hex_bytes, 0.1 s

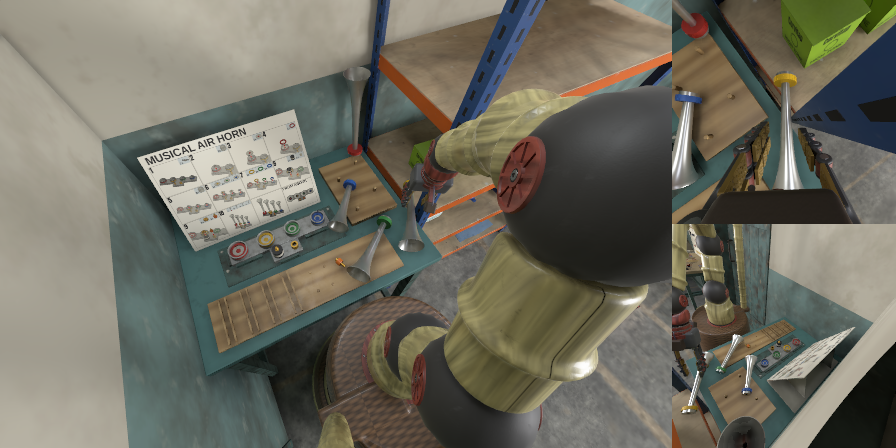R 236 670 482, 3 96 28, 99 1 -13, 46. Camera 775, 0 86 51, 100 0 0

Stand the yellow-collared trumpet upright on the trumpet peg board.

7EA80F858800800800A6F
